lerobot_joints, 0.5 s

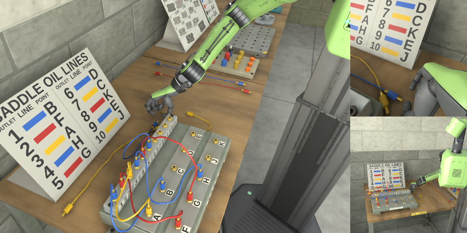R joints -32 49 97 -39 107, 340 -474 19, 32 17 -93, 45 -89 -1, 14, tips 17 26 106, 17 68 108, 6 43 74, -10 40 66. Torso joints 868. Base. Camera 855 127 706, -54 -53 -65, -72 70 3
{"j1.pos": -32.2, "j2.pos": 48.6, "j3.pos": 96.9, "j4.pos": -39.0, "j5.pos": 106.8, "grip.pos": 15, "thumb_x.pos": 17.1, "thumb_y.pos": 26.4, "thumb_z.pos": 106.4, "index_x.pos": 17.4, "index_y.pos": 68.1, "index_z.pos": 107.7, "middle_x.pos": 6.5, "middle_y.pos": 43.1, "middle_z.pos": 74.0, "ring_x.pos": -10.0, "ring_y.pos": 40.0, "ring_z.pos": 66.0, "t1.pos": 868.4, "forward.pos": 0.0, "left.pos": 0.0, "turn_left.pos": 0.0}

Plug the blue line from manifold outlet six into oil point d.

{"j1.pos": -27.9, "j2.pos": 44.8, "j3.pos": 94.0, "j4.pos": -35.8, "j5.pos": 101.8, "grip.pos": 8, "thumb_x.pos": 18.1, "thumb_y.pos": 31.4, "thumb_z.pos": 104.3, "index_x.pos": 18.4, "index_y.pos": 61.9, "index_z.pos": 105.6, "middle_x.pos": 6.5, "middle_y.pos": 43.3, "middle_z.pos": 73.3, "ring_x.pos": -10.0, "ring_y.pos": 40.0, "ring_z.pos": 64.9, "t1.pos": 868.4, "forward.pos": 0.0, "left.pos": 0.0, "turn_left.pos": 0.0}
